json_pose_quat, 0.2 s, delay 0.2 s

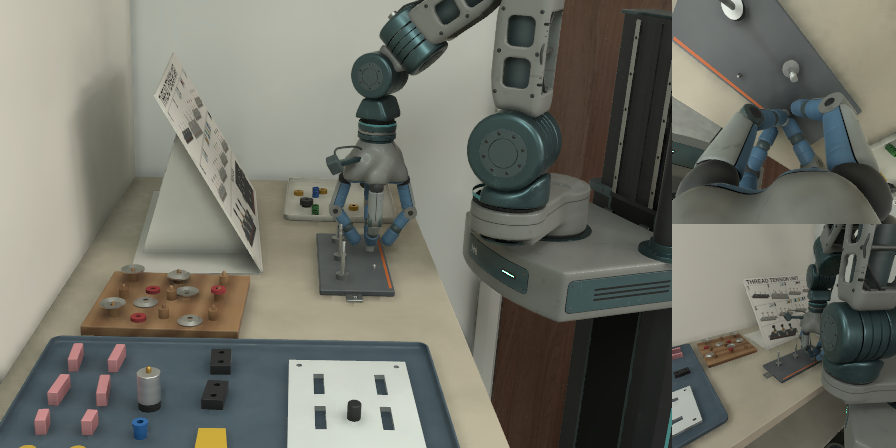R 339 -65 38, 0 0 -100, -31 -95 0, 0, tips 0 -6 156, 26 0 157, 0 10 157, -26 0 157. Base. Camera 873 1170 504, -34 -89 -32, -94 34 4
{"arm": {"position": [0.339, -0.065, 0.038], "rotation": [0.002, 0.988, -0.157, -0.001], "gripper": 0.000, "thumb": [0.000, -0.006, 0.156], "index": [0.026, 0.000, 0.157], "middle": [0.000, 0.010, 0.157], "ring": [-0.026, 0.000, 0.157]}, "base": [0.000, 0.000, 0.000]}

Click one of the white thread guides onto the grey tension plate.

{"arm": {"position": [0.339, -0.064, 0.033], "thumb": [0.000, 0.000, 0.152], "index": [0.027, 0.000, 0.157], "middle": [0.000, -0.001, 0.151], "ring": [-0.027, 0.000, 0.157]}}
